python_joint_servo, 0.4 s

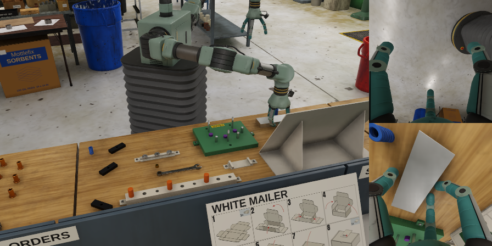R joints 93 20 -116 64 -99 82 -104, 616 -166 20, 0 0 -100, 52 -85 0, 56, tips 0 -73 147, 16 9 146, -15 9 146. L joints -10 120 5 107 -90 91 -100, 375 477 234, 0 0 -100, 0 -100 0, 142, tips 0 82 147, 71 -41 147, -71 -41 147. Torso joints 371. Base. Camera 684 -1477 788, -31 80 -52, 94 35 -3
right.servo_j([1.623, 0.352, -2.017, 1.115, -1.735, 1.427, -1.822])
right.gripper.move(0.056)
right.move_thumb(0.000, -0.073, 0.147)
right.move_index(0.016, 0.009, 0.146)
right.move_middle(-0.015, 0.009, 0.146)
left.servo_j([-0.169, 2.098, 0.088, 1.859, -1.565, 1.595, -1.743])
left.gripper.move(0.142)
left.move_thumb(0.000, 0.082, 0.147)
left.move_index(0.071, -0.041, 0.147)
left.move_middle(-0.071, -0.041, 0.147)
torso.move(0.371)
base.move(0.000, 0.000, 0.000)

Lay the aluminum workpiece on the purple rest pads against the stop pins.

right.servo_j([1.622, 0.351, -2.017, 1.113, -1.735, 1.427, -1.825])
right.gripper.move(0.032)
right.move_thumb(0.000, -0.045, 0.149)
right.move_index(0.015, 0.008, 0.146)
right.move_middle(-0.015, 0.008, 0.147)
left.servo_j([-0.170, 2.099, 0.089, 1.859, -1.564, 1.594, -1.743])
